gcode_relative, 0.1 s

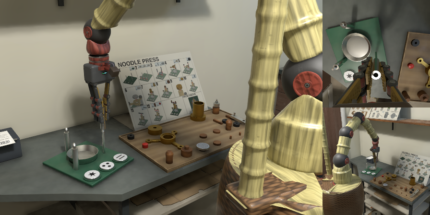R 577 321 957, 0 0 -100, 36 -93 0, 16. Base. Camera -429 566 1372, 85 -39 -35, -41 -91 1

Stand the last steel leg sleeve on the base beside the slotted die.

G91 G1 X-0.3 Y0.1 Z-2.5 A0.0 B0.0 C0.0 S0.1
